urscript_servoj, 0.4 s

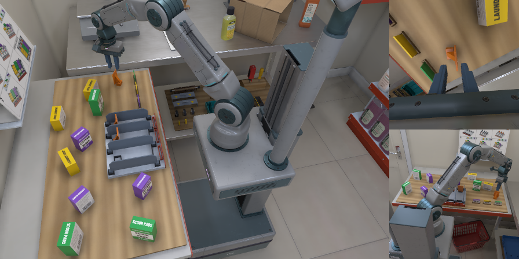R joints 44 42 -6 79 5 60 -115, 464 -444 115, -1 0 -100, 90 -43 -1, 24. Torso joints 532. Base. Camera 378 640 918, -18 -62 -77, -97 23 4
servoj([0.7597, 0.7251, -0.1128, 1.3757, 0.0801, 1.0496, -2.0077])
rq_move(200)
set_torso([0.532])
set_base([0.000, 0.000, 0.0000])

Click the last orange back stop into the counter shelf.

servoj([0.7646, 0.7348, -0.1129, 1.3704, 0.0815, 1.0422, -2.0421])
set_base([0.000, 0.000, 0.0001])
